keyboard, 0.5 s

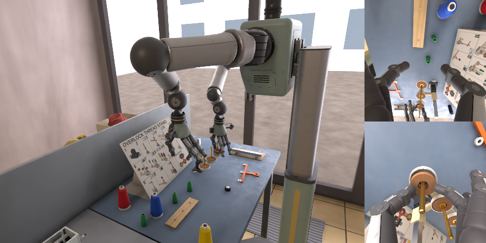R 172 589 1212, -5 100 -2, 48 1 -88, 31, tips 0 -26 144, 23 82 144, 0 23 145, -23 78 145. L -29 454 889, 0 100 0, -86 0 52, 56, tips 0 37 145, 23 -102 129, 0 -36 147, -23 -102 129. Base. Camera 701, -2 33 94, 100 5 0

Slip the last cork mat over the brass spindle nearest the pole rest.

R> f7 w1 x15
